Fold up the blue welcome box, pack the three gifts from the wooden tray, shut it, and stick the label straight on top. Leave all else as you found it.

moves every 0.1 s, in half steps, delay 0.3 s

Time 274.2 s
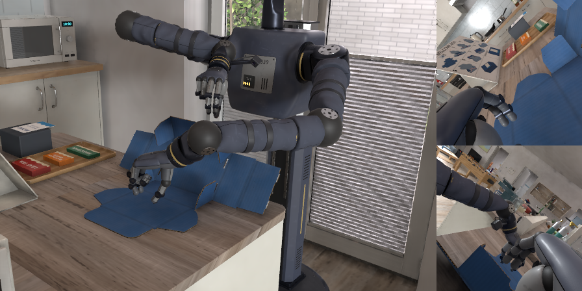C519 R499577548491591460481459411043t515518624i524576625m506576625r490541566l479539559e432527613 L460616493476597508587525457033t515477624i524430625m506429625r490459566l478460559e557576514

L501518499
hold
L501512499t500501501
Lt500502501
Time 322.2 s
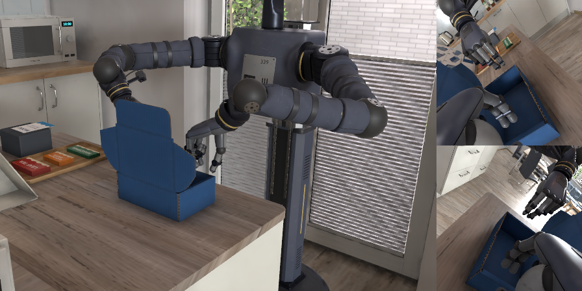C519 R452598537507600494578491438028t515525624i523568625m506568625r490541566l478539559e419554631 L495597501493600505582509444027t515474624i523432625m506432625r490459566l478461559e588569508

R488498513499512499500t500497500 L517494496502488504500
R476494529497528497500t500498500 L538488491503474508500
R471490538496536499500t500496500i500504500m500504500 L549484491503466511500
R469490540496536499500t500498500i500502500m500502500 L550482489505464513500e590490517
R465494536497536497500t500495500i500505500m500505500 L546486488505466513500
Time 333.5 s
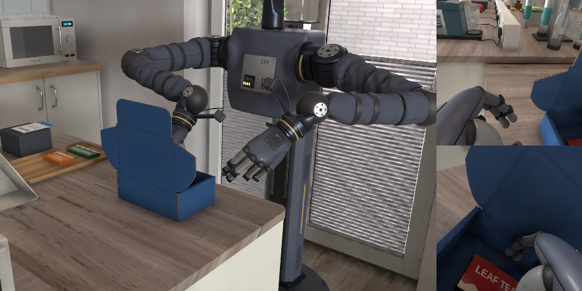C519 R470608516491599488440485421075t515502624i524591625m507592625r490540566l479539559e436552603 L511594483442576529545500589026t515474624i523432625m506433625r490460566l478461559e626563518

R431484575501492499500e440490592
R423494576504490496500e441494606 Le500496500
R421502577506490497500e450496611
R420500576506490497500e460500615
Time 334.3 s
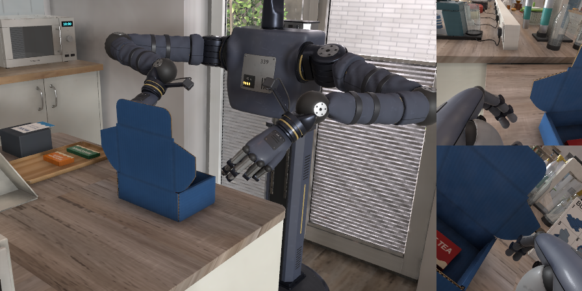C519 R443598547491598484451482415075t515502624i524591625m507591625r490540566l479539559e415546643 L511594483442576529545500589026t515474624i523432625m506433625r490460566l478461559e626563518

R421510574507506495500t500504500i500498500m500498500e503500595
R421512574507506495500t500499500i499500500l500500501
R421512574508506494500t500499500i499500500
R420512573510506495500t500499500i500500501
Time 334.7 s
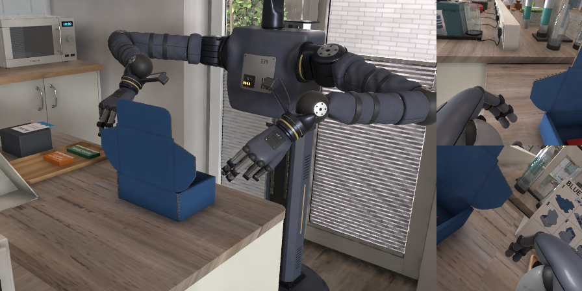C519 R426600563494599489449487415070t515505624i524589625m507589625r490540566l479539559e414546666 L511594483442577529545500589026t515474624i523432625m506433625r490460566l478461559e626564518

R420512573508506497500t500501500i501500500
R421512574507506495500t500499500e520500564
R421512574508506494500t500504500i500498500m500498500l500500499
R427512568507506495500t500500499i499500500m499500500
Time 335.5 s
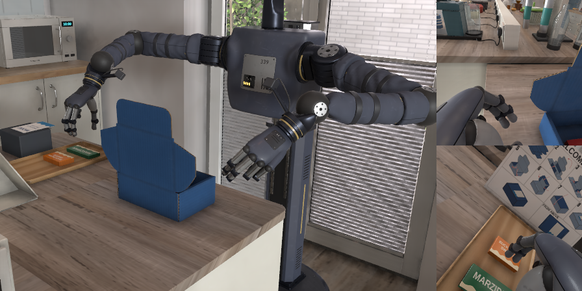C519 R394605593501600499442500419066t515507624i523588626m506588625r490540566l478539559e421549693 L511594483442577529545500589026t515474624i523432625m506433625r490460566l478461559e626563518

hold
hold
R499528501500502500500
R497556503500504500500
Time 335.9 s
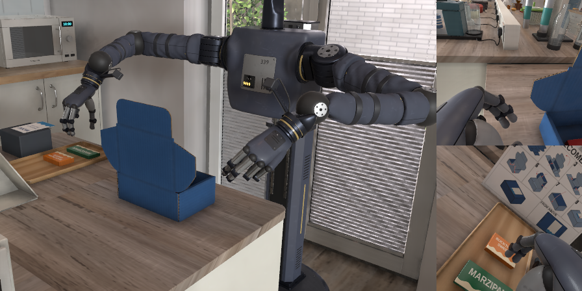C519 R394605593500600499442500419067t515506624i524588626m506588625r490540566l479539559e421549693 L511594483442577529545500589026t515474624i523432625m506433625r490460566l478461559e626563518

R497566503
R497560503500502500500
R499548501
R501536501
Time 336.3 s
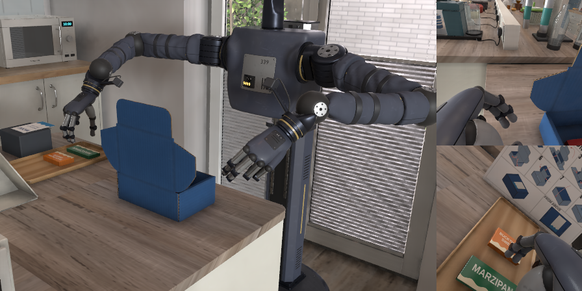C519 R393614593500600500441500420067t515506624i524588626m506588625r490540566l479539559e420550692 L511594483442577529545500589026t515474624i523432625m506433625r490460566l478461559e626563518

R501520501
hold
hold
Rt500504500i500496500m500496500
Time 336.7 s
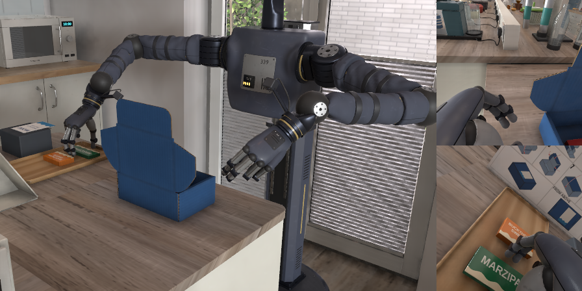C519 R393622594500600500440500420067t515506624i524588626m506588625r490540566l479539559e420552690 L511594483442577529545500589026t515474624i523432625m506433625r490460566l478461559e626563518

Rt500512500i500489500m500488500
Rt500512500i500489500m500488500
Rt500511500i500488500m500488500
Rt500509500i500494500m500494500
Rt500498500i499499500m500499500
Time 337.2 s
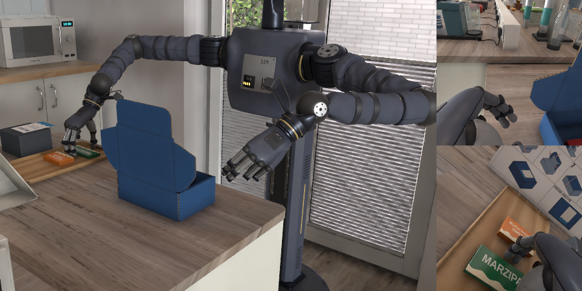C519 R393622594500600500440500420052t515513624i524580626m506580626r490540566l479539559e420552691 L511594483442577529545500589026t515474624i523432625m506433625r490460566l478461559e626563518

Rt500504499i499498499m500498499
R500500500t501510498i499495499m500495498r500500497l500500498
Rt501515498i499493499m500493498
Rt501513498l500500497
Rt501515498i500492499m500492498r500500497
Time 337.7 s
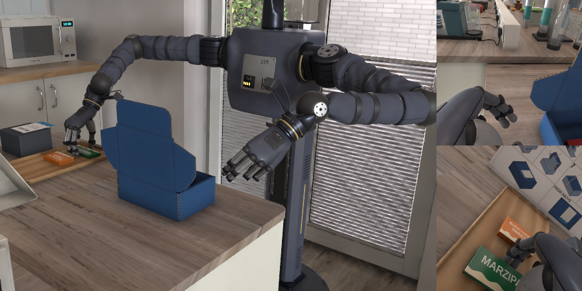C519 R393622594500600500440500420042t515518624i524574625m506574625r490540565l479539559e420552691 L511594483442577529545500589026t515474624i523432625m506433625r490460566l478461559e626563518

Rl501501498
Rr500500497l501501498
R500494500m499492498r499500497l500501498
R501466499
R504436496t501515497r500501497l500500498
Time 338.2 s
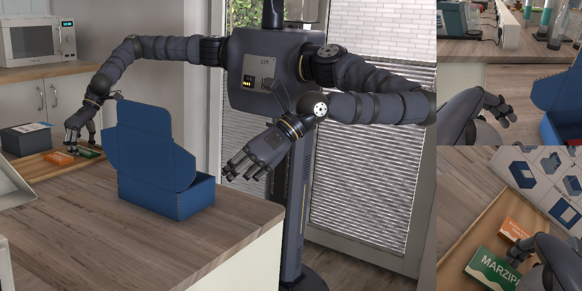C519 R393622594500600500440500420040t515518625i524574626m507574625r491540561l479540555e420552690 L511594483442577529545500589026t515474624i523432625m506433625r490460566l478461559e626563518

R520432481499498501500
R538446464497496503500r500501498l500501498
R558464445494494503500e488486465
R570474432493494505500e482488451
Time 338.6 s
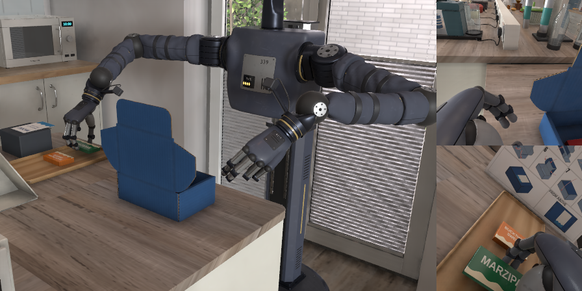C519 R394613593500600499440499420040t515518625i524574626m506573625r490541558l479541553e420550691 L511594483442577529545500589026t515474624i523432625m506433625r490460566l478461559e626563518

R576480426493492505500r500502499e482490437
R579482426493492505500e481492434
R577478427492492506500e484492431
R577478427490492505500e488492424
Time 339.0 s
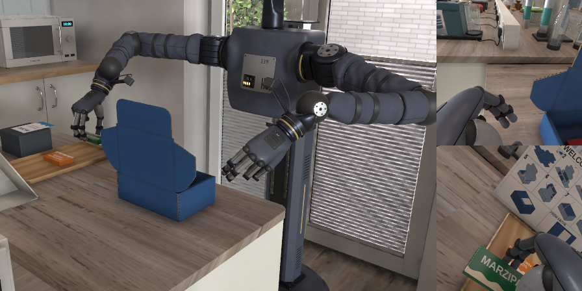C519 R407606580497600495444494417040t515518624i524574626m506573625r490541556l478542551e417548681 L511594483442577529545500589026t515474624i523432625m506433625r490460566l478461559e626563518

R577482427492492503500
R577482427493494505500
R579486426493498505500
R579490426493502505500e507498395
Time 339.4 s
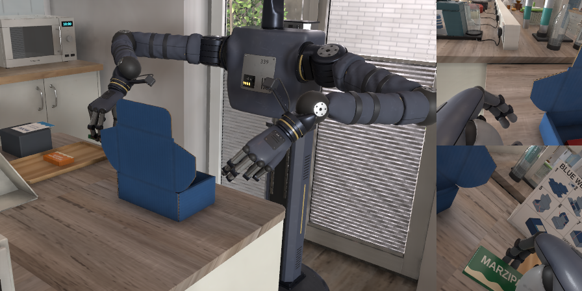C519 R424602564494599489449487415040t515518624i524574626m506573625r490543556l478542551e414547665 L511594483442577529545500589026t515474624i523432625m506433625r490460566l478461559e626564518

R579494426494506503500e516494387
R580496427494508503500
R580500427497508503500
R580498427497508503500e546504385
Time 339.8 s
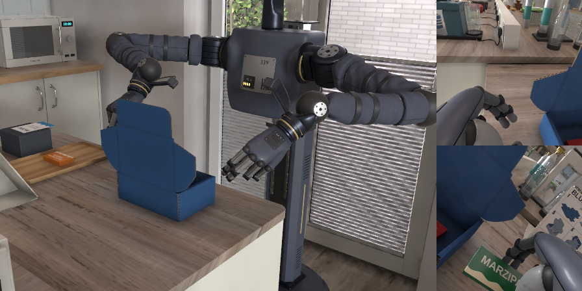C519 R441599548491598484450482415040t515518624i524574626m506573625r490543556l478542551e416546642 L511593483442577529545500589026t515474624i523432625m506433625r490460566l478461559e626563518

R579500428494510503500e552500393
R576504429496508502500
R562524429501506499500
R544544431510504492500
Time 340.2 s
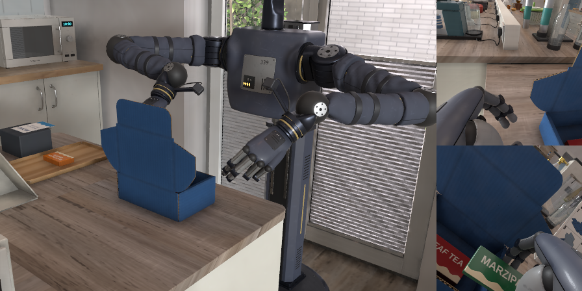C519 R458599532488598482445479419040t515518624i524574626m506573625r490543556l478542551e425547618 L511594483442577529545500589026t515474624i523432625m506433625r490460566l478461559e626563518

R522560449518502486500
R503568470522500482500e527526470
R495562487519500485500e515524487 Le500498500
R496548496512500490500t500511498i499494499m500495499e508524494
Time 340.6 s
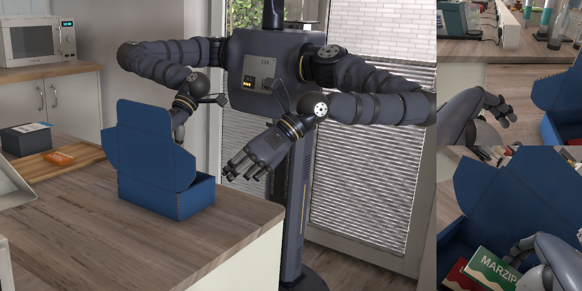C519 R471606517490599487441484421040t515518624i524574626m506573625r490543556l478542551e437553602 L511594483442577529545500589026t515474624i523432625m506433625r490460566l478461559e626564518

R500526500505500494500t500504500i500498500m500498500
R499510501t500499500i500501500m500501500
Rt500498500i500502500m500502500
Rt500497500i500504500m500503500
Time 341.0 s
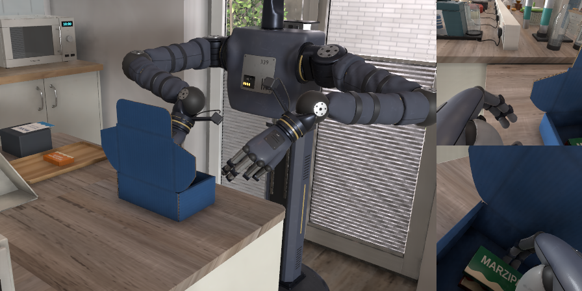C519 R471618515500600500440500420041t515518624i524574626m506574625r490543556l478542551e439557600 L511594483442577529545500589026t515474624i523432625m506433625r490460566l478461559e626563518

Rt500496500i500504500m500504500
Rt500492500i500509500m500509500r500498504l500499501
Rt500494500r500499504l501498505
R500500500r500498507l500499504
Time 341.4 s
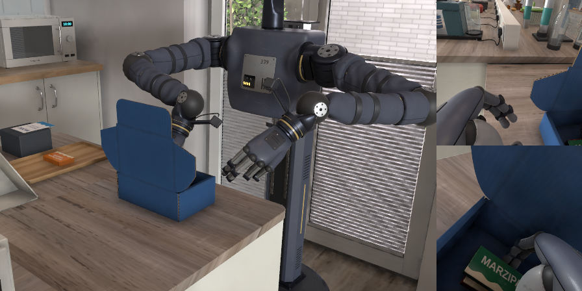C519 R471618515500600500440500420047t515515625i524577626m506576626r490543556l478542551e439557600 L511594483442577529545500589026t515474624i523432625m506433625r490460566l478461559e626563518

Rl500499503
Rr499500503l500500502
Rr500500502
Rr500500502l500500502
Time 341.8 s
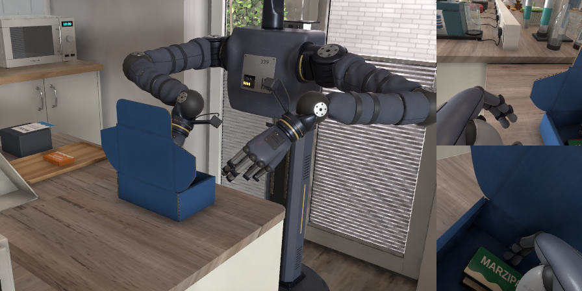C519 R470618514500600500440500420061t515508625i524585626m506584626r490541562l478540555e439557600 L511594483442577529545500589026t515474624i523432625m506433625r490460566l478461559e626563518

Rt500501500r500500502
Rr500500502l500500502
R500492500499500501500
R502460504488500510500l501500501
R502424510475500518500
R494414533474500520500l501499501
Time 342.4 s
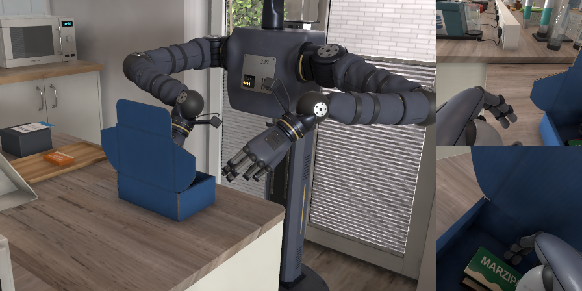C519 R470618514500600500440500420061t515509625i524585626m506584626r490541566l478540559e439557600 L511594483442577529545500589026t515474624i523432625m506433625r490460566l478461559e626563518

R483422555481500515500e460458544
R461450567490496508500e449464565 Le500500500
R440478572499492501500e440476586
R426496576506490497500e438490603
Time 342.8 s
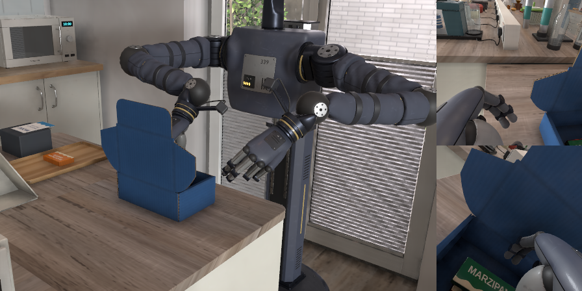C519 R469603518488598484441480422061t515509625i524585626m506584626r490540566l479539560e433549606 L511594483442576529545500589026t515474624i523432625m506433625r490460566l478461559e626562519

R421494574506490497500e444490612
R420498576506490497500e454498613
R420500573506490497500t500499500m500501500e463500615
R415502569506492497500e474496612
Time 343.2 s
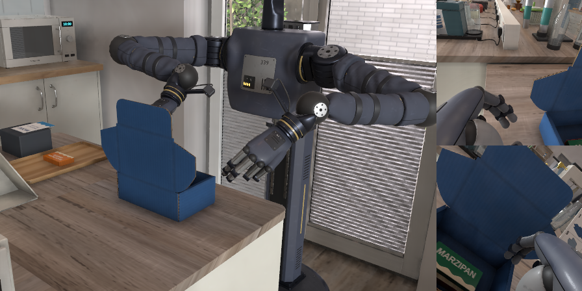C519 R456598534488598482446479419061t515509625i524585626m506585626r490540566l479539560e421545627 L511594483442576529545500589026t515474624i523432625m506433625r490460566l478461559e626564518

R411506562507494495500t500498500i500502500m500502500
R406506552507500495500
R403510547507504495500t500498500i500502500m500502500
R403512544507506495500e501500558
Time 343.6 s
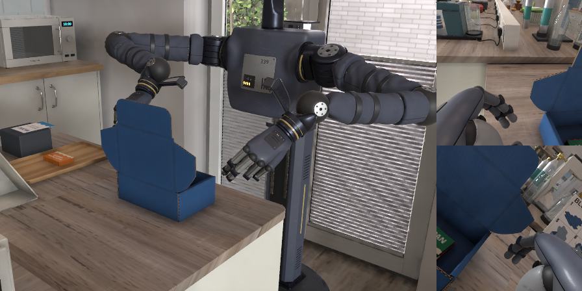C519 R438598549491598485451483414062t515508625i524585626m506585626r490540566l479539560e414545651 L511594483442577529545500589026t515474624i523432625m506433625r490460566l478461559e626563518

R400512541507506495500t500498500i500502500m500502500e502496554
R400510539507506495500
R400510539507506495500t500497500i500503500m500503500
R398512540507506495500
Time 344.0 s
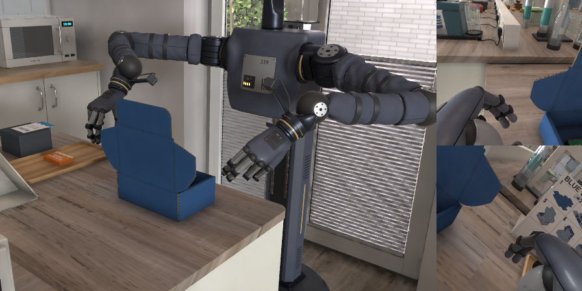C519 R417600559495599490449489415066t515506625i524587626m506587626r490540566l479539560e414546665 L511594483442577529545500589026t515474624i523432625m506433625r490460566l478461559e626564518

R398512540507506495500t500497500i500503500m500503500
R398512540508506497500e502496510
R407510537508506497500
R443506524
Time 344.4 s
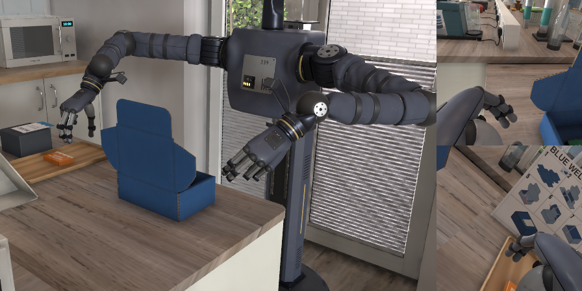C519 R395603568498600496445496417072t515504625i524590626m506590626r490540566l479539560e415547671 L511594483442577529545500589026t515474624i523432625m506433625r490460566l478461559e626564518

R482504508
hold
hold
hold
